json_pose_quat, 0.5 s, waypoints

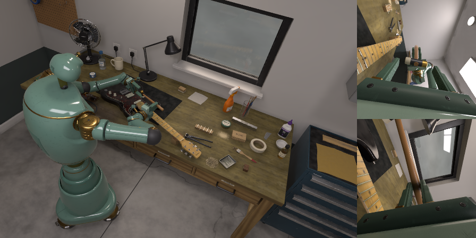R 541 -178 200, 98 18 0, 0 0 100, 21. L 546 5 195, 1 -100 3, -28 2 96, 84. Base. Camera -246 -1054 1225, 55 46 -69, 72 -68 12
{"right": {"position": [0.541, -0.178, 0.200], "rotation": [0.453, 0.454, 0.541, 0.544], "gripper": 0.021}, "left": {"position": [0.546, 0.005, 0.195], "rotation": [0.709, 0.691, -0.095, 0.104], "gripper": 0.084}, "base": [0.000, 0.000, 0.000]}

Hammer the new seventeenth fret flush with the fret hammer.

{"right": {"position": [0.542, -0.178, 0.200], "rotation": [0.452, 0.455, 0.540, 0.546], "gripper": 0.000}, "left": {"position": [0.547, -0.022, 0.195], "rotation": [0.710, 0.690, -0.094, 0.105]}}
